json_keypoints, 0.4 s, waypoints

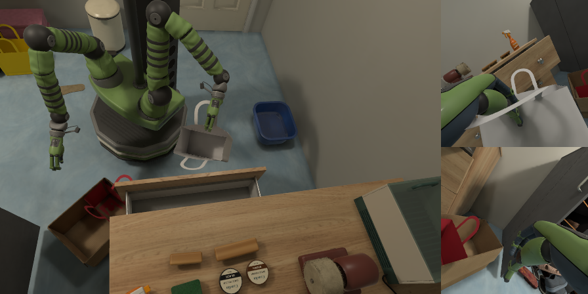R 595 28 430, 35 12 -93, 77 52 36, 32, tips 15 17 147, 23 64 144, 6 64 144. L 66 547 682, 33 17 -93, -82 -44 -37, 0, tips 15 -32 146, 24 -46 144, 7 -46 144. Camera 718 833 1783, -47 -14 -87, -56 81 17
{"right": {"points": [552.8, 13.4, 541.0, 575.1, 14.5, 420.2, 615.1, 41.5, 439.0], "thumb": [14.8, 17.3, 146.5], "index": [23.2, 64.1, 143.6], "middle": [6.5, 64.3, 143.5]}, "left": {"points": [27.4, 526.8, 793.2, 58.3, 542.6, 677.9, 74.6, 551.5, 685.2], "thumb": [15.2, -32.1, 146.0], "index": [23.8, -46.1, 144.1], "middle": [6.6, -46.4, 143.6]}}

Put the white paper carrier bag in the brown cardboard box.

{"right": {"points": [552.9, 13.5, 540.9, 575.2, 14.6, 420.2, 615.2, 41.5, 438.9], "thumb": [14.8, 17.0, 146.2], "index": [23.2, 63.5, 143.6], "middle": [6.5, 63.5, 143.5]}, "left": {"points": [116.9, 505.5, 761.0, 147.2, 502.3, 644.5, 166.1, 502.5, 651.1], "thumb": [15.2, -35.8, 145.9], "index": [23.0, -43.6, 143.0], "middle": [6.5, -45.1, 143.1]}}
